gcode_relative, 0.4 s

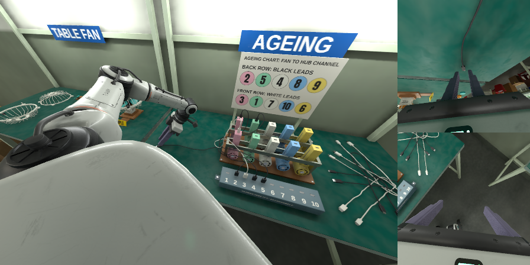R 385 -352 283, 24 -11 -97, -42 -91 0, 128. L 268 593 42, -57 29 -77, -45 -89 0, 28. Base. Head 52 42. Camera 121 66 561, 45 59 -67, 79 -61 0

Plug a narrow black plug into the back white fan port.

T2 G91 G1 X-7.3 Y3.6 Z-21.4 A0.0 B0.1 C0.6 S27.8
